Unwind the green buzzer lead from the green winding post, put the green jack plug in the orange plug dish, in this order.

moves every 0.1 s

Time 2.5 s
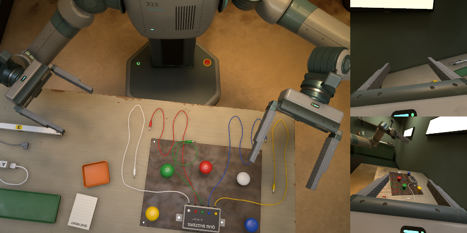C574 R432693312588514454456486411128e361757383 L554660265457519412410491542128e647696350

R500499501 L500499501
R500497501 L500497501
R500491501e500492499 L500491501e499492499
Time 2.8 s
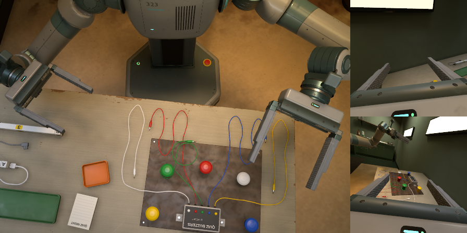C574 R432693312588514454456486411128e361757383 L554660265457519412410491542128e647696350

R500482501e500483499 L500482501e499484499
R500473501e499474498 L500472501e499475499
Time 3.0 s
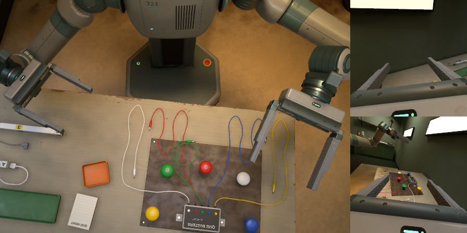C574 R432691312588514454456486411128e361755382 L554658264457519412410491542128e647694350

R500467501e497469497 L500466502e499470497
R500467501e498469497 L500467502e499471498
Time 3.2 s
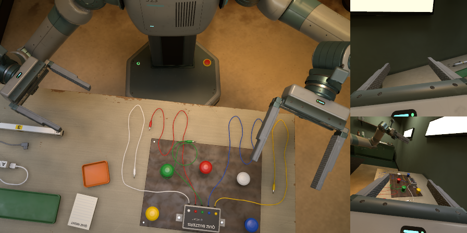C574 R432686312588514454456486411128e360750382 L554653265457519412410491542128e647690350

R500468501e499469498 L500468501e499471498
R500469501e500470499 L500469501e499471499
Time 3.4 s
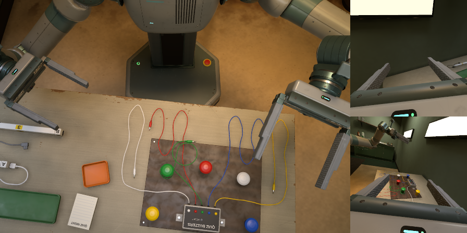C574 R431681312588514454456486411128e360745382 L554648265457519412410491542128e646685349

R500470501e501471500 L500470501e500471500
R500469502e500470500 L500469502e500471500
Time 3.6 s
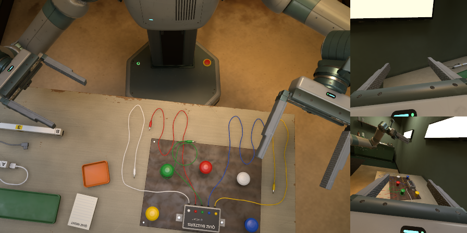C574 R432676312588514454456486411128e360741382 L554643264457519412410491542128e646680349

R500471502e501472500 L500471502e500472500
R500476501e504476503 L500476501e501475502
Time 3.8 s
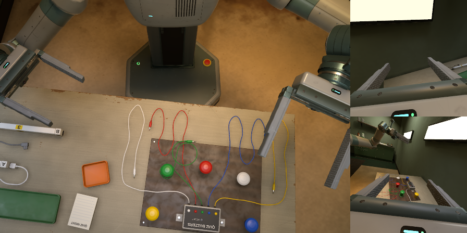C574 R431671312588514454456486411128e360736382 L554638265457519412410491542128e646675349

R500485501e504485503 L500485501
hold
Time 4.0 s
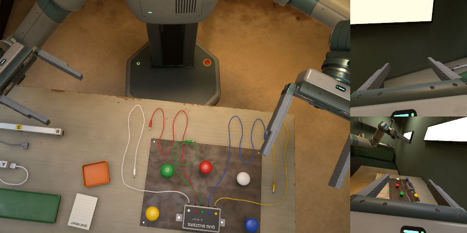C574 R431668312588514454456486411128e361733382 L554635265457519412410491542128e647672350

hold
hold
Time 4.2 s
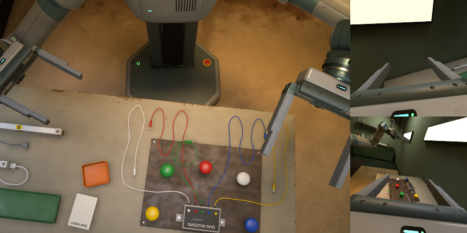C574 R431668312588514454456486411128e361732383 L554635265457519412410491542128e647671350

hold
hold
hold
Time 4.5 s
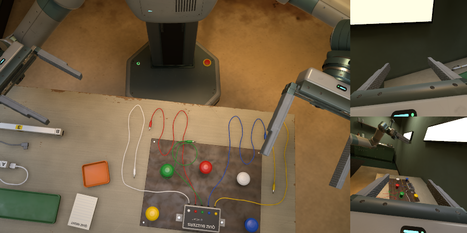C574 R431668312588514454456486411128e361732383 L554635265457519412410491542128e647671350

B495504500
B485512500
